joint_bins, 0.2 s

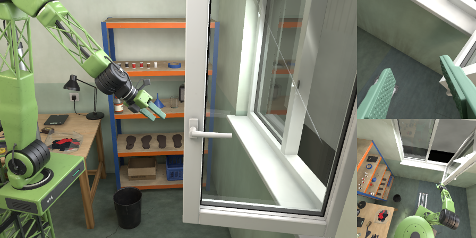R joints -4 2 136 -90 -18 35, 617 114 508, 61 35 -71, 77 -50 41, 61. Torso joints 774. Base. Camera 940 -908 974, -21 89 -40, 97 23 1

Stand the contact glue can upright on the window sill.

127 128 128 128 128 128 149 128 130 129 131
